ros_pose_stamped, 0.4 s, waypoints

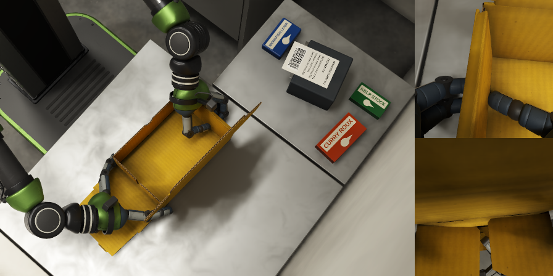R 518 -128 807, 0 83 -56, -100 0 0, 126, tips 0 -89 137, 12 87 138, -12 85 138. L 552 87 795, 60 1 -80, -1 -100 -3, 13, tips 0 12 126, 12 -18 131, -12 -17 131. Base. Camera 764 -189 2030, -16 19 -97, 76 65 1
right_pose: {position: {x: 0.5183, y: -0.1284, z: 0.8071}, orientation: {x: -0.624, y: 0.624, z: 0.332, w: 0.333}}
right_gripper: {position: 0.1261}
right_thumb: {thumb_x: 0.0000, thumb_y: -0.0885, thumb_z: 0.1366}
right_index: {index_x: 0.0115, index_y: 0.0873, index_z: 0.1385}
right_middle: {middle_x: -0.0115, middle_y: 0.0853, middle_z: 0.1380}
left_pose: {position: {x: 0.5520, y: 0.0872, z: 0.7947}, orientation: {x: -0.950, y: 0.010, z: -0.313, w: 0.010}}
left_gripper: {position: 0.0128}
left_thumb: {thumb_x: 0.0000, thumb_y: 0.0124, thumb_z: 0.1263}
left_index: {index_x: 0.0115, index_y: -0.0176, index_z: 0.1313}
left_middle: {middle_x: -0.0115, middle_y: -0.0174, middle_z: 0.1311}
base: {forward: 0.0000, left: 0.0000, turn_left: 0.000}

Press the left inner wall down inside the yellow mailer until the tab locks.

right_pose: {position: {x: 0.5186, y: -0.1284, z: 0.8069}, orientation: {x: -0.623, y: 0.625, z: 0.332, w: 0.333}}
right_thumb: {thumb_x: 0.0000, thumb_y: -0.0888, thumb_z: 0.1365}
right_index: {index_x: 0.0115, index_y: 0.0872, index_z: 0.1386}
right_middle: {middle_x: -0.0115, middle_y: 0.0882, middle_z: 0.1371}
left_pose: {position: {x: 0.5515, y: 0.0871, z: 0.7990}, orientation: {x: -0.949, y: 0.011, z: -0.315, w: 0.012}}
left_gripper: {position: 0.0091}
left_thumb: {thumb_x: 0.0000, thumb_y: 0.0115, thumb_z: 0.1260}
left_index: {index_x: 0.0115, index_y: -0.0147, index_z: 0.1293}
left_middle: {middle_x: -0.0115, middle_y: -0.0143, middle_z: 0.1291}
base: {forward: 0.0000, left: 0.0001, turn_left: 0.000}
